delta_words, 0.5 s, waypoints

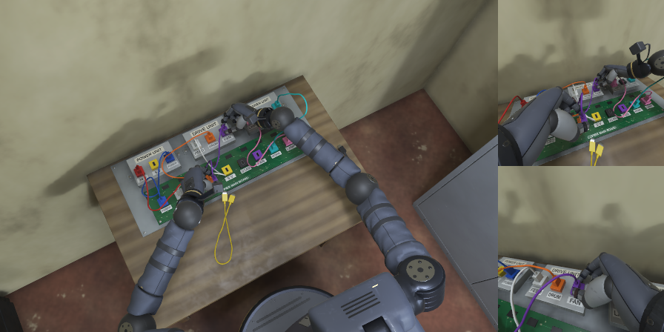R -38 1426 668, -59 75 -28, -44 -1 90, 4, tips 16 33 124, 17 58 125, 6 45 62, -10 43 56, -22 42 51. L -69 1343 461, 49 83 27, 47 1 -88, 3, tips 15 -34 124, 16 -59 126, 6 -45 63, -10 -43 56, -22 -42 51. Base. Camera 1489, 2 94 35, 100 -3 0

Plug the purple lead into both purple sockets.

R down 4 away 1 tipnear 1 tipright 1 close 4t500499500i500499500r500500500l500500500 L left 1 down 1 away 2 tipaway 0 close 3t505466483i507534481m500500501r500500500l500500500 B500500500
